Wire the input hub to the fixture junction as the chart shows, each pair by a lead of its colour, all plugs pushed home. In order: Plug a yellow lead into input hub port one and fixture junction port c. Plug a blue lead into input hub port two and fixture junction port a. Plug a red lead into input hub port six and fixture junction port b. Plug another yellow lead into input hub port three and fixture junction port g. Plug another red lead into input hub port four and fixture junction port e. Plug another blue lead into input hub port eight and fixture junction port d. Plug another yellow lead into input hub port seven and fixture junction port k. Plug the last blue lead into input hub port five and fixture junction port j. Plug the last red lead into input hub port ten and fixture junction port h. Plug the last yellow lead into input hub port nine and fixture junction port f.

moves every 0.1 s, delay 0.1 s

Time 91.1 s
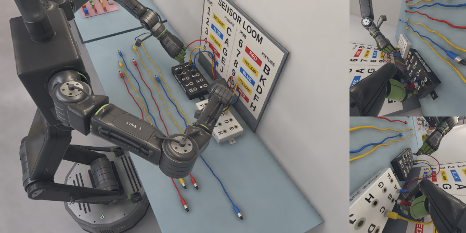C553 R553709429554580526458499591003t519533624i516558626m507545565r490543557l479542552e505652330 L512707488554580525457500590002t519466625i516441626m507456565r490458558l478459552e419643539

hold
R497501498501500500500 L498502498503501502500
R497503497 L498505497506501503500
R498503497501500500500 L499505497505500502500
R499502499 L499504498502500501500
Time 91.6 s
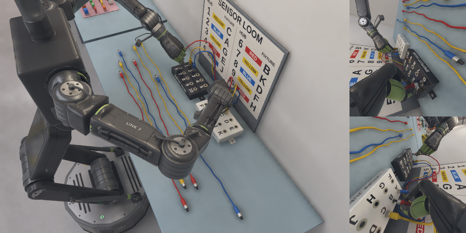C553 R553710428553580526458498591003t519533624i516558626m507545565r490543557l479542552e505653329 L512708487552580529458494590002t519466625i516441626m507456565r490458558l478459552e421643538

R499502500 L499503500
R499502501 L499502501
R500501501 L500501501
R502500501 L501501501
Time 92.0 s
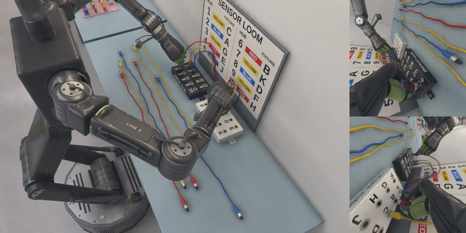C553 R553711428554580527458498591003t519533624i516558626m507545565r490543557l479542552e505653330 L512710487552580530458493590002t519466624i516441626m507456565r490458558l478459552e422643538

R503500502 L502501502
L501501502501500499500
R497501499502500495500 L497501500503500495500t500492498i501509497
R493501497505500490500 L492502497504500491500t500490497i501511496m500499499r499499499
